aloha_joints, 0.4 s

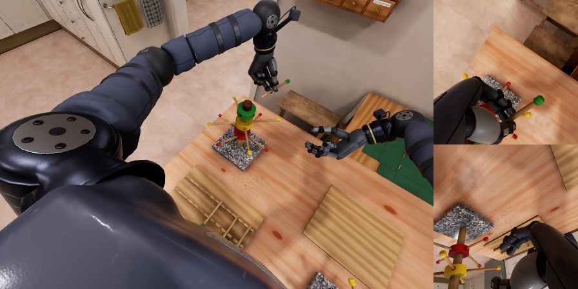R joints 67 17 -81 47 121 -85 109, 562 -1 243, -27 95 -14, -35 -23 -91, 42, tips 15 18 125, 24 76 126, 7 75 125, -9 40 66, -21 39 59. L joints 65 36 -56 75 72 -93 100, 617 194 310, -16 -69 -71, -35 -63 69, 3, tips 15 -37 125, 24 -56 125, 6 -56 126, -10 -43 56, -22 -41 51. Torso joints 808. Base. Head 38 59. Camera 104 41 763, 41 32 -86, 61 -79 0
[1.141, 0.633, -0.982, 1.313, 1.254, -1.619, 1.739, 0.04, 0.015, -0.037, 0.125, 0.024, -0.056, 0.125, 0.006, -0.056, 0.126, -0.010, -0.043, 0.056, -0.022, -0.041, 0.051, 1.176, 0.289, -1.407, 0.815, 2.114, -1.479, 1.909, 0.44, 0.015, 0.018, 0.125, 0.024, 0.076, 0.126, 0.007, 0.075, 0.125, -0.009, 0.040, 0.066, -0.021, 0.039, 0.059, 0.808, 0.000, 0.000, 0.000, 0.660, 1.030]

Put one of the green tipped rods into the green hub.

[1.107, 0.612, -0.994, 1.179, 1.246, -1.647, 1.887, 0.00, 0.015, -0.048, 0.121, 0.023, -0.051, 0.124, 0.005, -0.050, 0.123, -0.010, -0.042, 0.056, -0.021, -0.041, 0.051, 1.176, 0.291, -1.407, 0.822, 2.114, -1.477, 1.913, 0.44, 0.015, 0.018, 0.124, 0.024, 0.076, 0.126, 0.007, 0.075, 0.125, -0.009, 0.040, 0.066, -0.021, 0.039, 0.059, 0.807, 0.000, 0.000, 0.000, 0.660, 1.030]
